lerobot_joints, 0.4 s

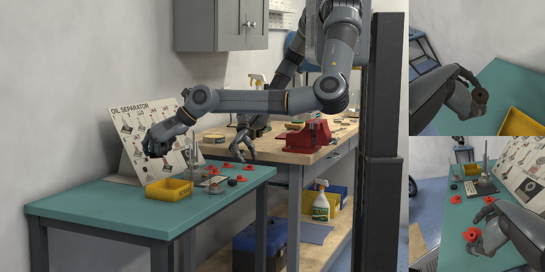R joints 9 66 -68 85 -31 30 109, 340 -217 35, -41 45 -79, 82 56 -10, 28, tips 17 16 124, 26 76 125, 6 44 75, -13 40 66. L joints 7 39 -17 94 26 -47 66, 634 322 174, 22 -45 -86, -85 -53 6, 21, tips 17 -21 123, 26 -72 125, 6 -45 63, -14 -43 56. Torso joints 890. Base. Camera 446 1897 502, 3 -98 -17, -100 -3 0
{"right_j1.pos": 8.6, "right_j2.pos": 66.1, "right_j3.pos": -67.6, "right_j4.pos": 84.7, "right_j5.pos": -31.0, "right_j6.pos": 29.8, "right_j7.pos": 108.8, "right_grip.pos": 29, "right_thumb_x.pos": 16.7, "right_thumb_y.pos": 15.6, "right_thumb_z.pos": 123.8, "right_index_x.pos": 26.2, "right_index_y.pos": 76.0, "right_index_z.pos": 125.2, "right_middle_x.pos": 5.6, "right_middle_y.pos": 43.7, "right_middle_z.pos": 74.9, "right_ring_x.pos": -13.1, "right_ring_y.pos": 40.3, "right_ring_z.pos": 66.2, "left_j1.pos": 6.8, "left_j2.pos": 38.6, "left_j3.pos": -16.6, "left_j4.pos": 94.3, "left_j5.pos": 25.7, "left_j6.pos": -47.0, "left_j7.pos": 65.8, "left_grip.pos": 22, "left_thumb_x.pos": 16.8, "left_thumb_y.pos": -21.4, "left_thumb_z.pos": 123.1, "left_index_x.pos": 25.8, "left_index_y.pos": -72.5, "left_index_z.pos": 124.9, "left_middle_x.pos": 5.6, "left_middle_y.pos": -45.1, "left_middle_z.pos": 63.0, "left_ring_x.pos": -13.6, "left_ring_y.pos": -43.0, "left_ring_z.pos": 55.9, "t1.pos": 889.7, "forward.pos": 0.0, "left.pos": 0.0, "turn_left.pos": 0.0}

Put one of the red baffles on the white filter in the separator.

{"right_j1.pos": 7.6, "right_j2.pos": 63.1, "right_j3.pos": -67.6, "right_j4.pos": 81.9, "right_j5.pos": -30.4, "right_j6.pos": 29.2, "right_j7.pos": 107.0, "right_grip.pos": 19, "right_thumb_x.pos": 16.8, "right_thumb_y.pos": 21.4, "right_thumb_z.pos": 123.8, "right_index_x.pos": 24.9, "right_index_y.pos": 66.9, "right_index_z.pos": 125.2, "right_middle_x.pos": 5.6, "right_middle_y.pos": 43.7, "right_middle_z.pos": 75.0, "right_ring_x.pos": -13.3, "right_ring_y.pos": 40.6, "right_ring_z.pos": 66.1, "left_j1.pos": 6.7, "left_j2.pos": 38.6, "left_j3.pos": -16.6, "left_j4.pos": 94.3, "left_j5.pos": 25.7, "left_j6.pos": -47.0, "left_j7.pos": 65.8, "left_grip.pos": 6, "left_thumb_x.pos": 19.0, "left_thumb_y.pos": -34.1, "left_thumb_z.pos": 120.4, "left_index_x.pos": 24.9, "left_index_y.pos": -60.2, "left_index_z.pos": 121.9, "left_middle_x.pos": 5.6, "left_middle_y.pos": -45.2, "left_middle_z.pos": 63.0, "left_ring_x.pos": -13.5, "left_ring_y.pos": -43.0, "left_ring_z.pos": 55.9, "t1.pos": 889.8, "forward.pos": 0.0, "left.pos": 0.0, "turn_left.pos": 0.0}
